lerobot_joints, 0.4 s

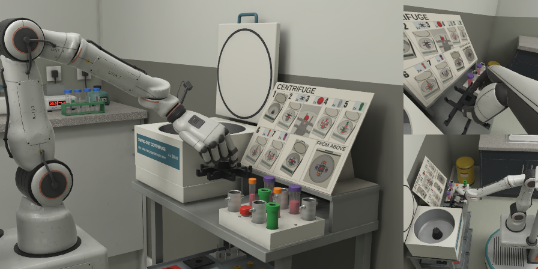R joints -4 -13 131 -67 46 117, 579 -71 152, 52 12 -85, 23 -97 0, 21, tips 20 37 177, 22 95 178, 9 64 89, -14 61 79, -31 59 72. Torso joints 344. Base. Camera -341 -1316 531, 55 81 -19, 83 -56 0
{"j1.pos": -3.8, "j2.pos": -13.3, "j3.pos": 130.7, "j4.pos": -67.2, "j5.pos": 46.2, "j6.pos": 116.8, "grip.pos": 15, "thumb_x.pos": 20.5, "thumb_y.pos": 37.2, "thumb_z.pos": 176.7, "index_x.pos": 22.3, "index_y.pos": 95.4, "index_z.pos": 178.2, "middle_x.pos": 9.1, "middle_y.pos": 63.6, "middle_z.pos": 89.3, "ring_x.pos": -14.1, "ring_y.pos": 60.6, "ring_z.pos": 79.3, "little_x.pos": -31.0, "little_y.pos": 59.5, "little_z.pos": 72.0, "t1.pos": 344.5, "forward.pos": 0.0, "left.pos": 0.0, "turn_left.pos": 0.0}

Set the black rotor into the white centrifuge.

{"j1.pos": -4.5, "j2.pos": -17.3, "j3.pos": 120.1, "j4.pos": -59.4, "j5.pos": 57.9, "j6.pos": 98.0, "grip.pos": 5, "thumb_x.pos": 24.8, "thumb_y.pos": 63.2, "thumb_z.pos": 169.6, "index_x.pos": 25.4, "index_y.pos": 70.9, "index_z.pos": 171.1, "middle_x.pos": 9.1, "middle_y.pos": 63.7, "middle_z.pos": 89.4, "ring_x.pos": -14.6, "ring_y.pos": 60.4, "ring_z.pos": 79.6, "little_x.pos": -30.4, "little_y.pos": 59.4, "little_z.pos": 72.0, "t1.pos": 344.6, "forward.pos": -0.1, "left.pos": 0.0, "turn_left.pos": 0.0}
